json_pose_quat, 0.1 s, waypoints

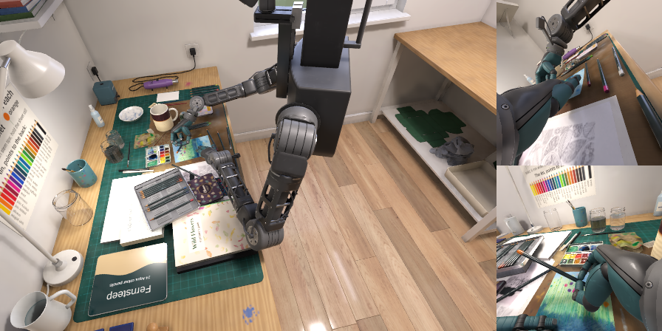R 579 -38 772, -27 65 -71, 92 38 -1, 0, tips 18 36 106, 19 53 107, 6 45 62, -10 44 56. L 425 -3 724, 19 -18 -97, -71 66 -26, 22, tips 55 -104 75, 24 -135 107, 4 -147 108, -15 -136 106. Base. Camera 23 804 1678, 18 -64 -75, -98 -22 -5
{"right": {"position": [0.579, -0.038, 0.772], "rotation": [0.321, -0.515, -0.767, -0.211], "gripper": 0.000, "thumb": [0.018, 0.036, 0.106], "index": [0.019, 0.053, 0.107], "middle": [0.006, 0.045, 0.062], "ring": [-0.010, 0.044, 0.056]}, "left": {"position": [0.425, -0.003, 0.724], "rotation": [0.052, -0.395, 0.909, -0.120], "gripper": 0.022, "thumb": [0.055, -0.104, 0.075], "index": [0.024, -0.135, 0.107], "middle": [0.004, -0.147, 0.108], "ring": [-0.015, -0.136, 0.106]}, "base": [0.000, 0.000, 0.000]}

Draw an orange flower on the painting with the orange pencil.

{"right": {"position": [0.578, -0.037, 0.772], "rotation": [0.322, -0.515, -0.766, -0.211], "thumb": [0.019, 0.050, 0.099], "index": [0.023, 0.037, 0.092], "middle": [0.006, 0.045, 0.063], "ring": [-0.010, 0.043, 0.056]}, "left": {"position": [0.420, 0.000, 0.713], "rotation": [0.038, -0.397, 0.912, -0.095], "gripper": 0.006, "index": [0.023, -0.123, 0.116], "middle": [0.004, -0.144, 0.111], "ring": [-0.015, -0.132, 0.110]}, "base": [0.001, 0.000, 0.000]}
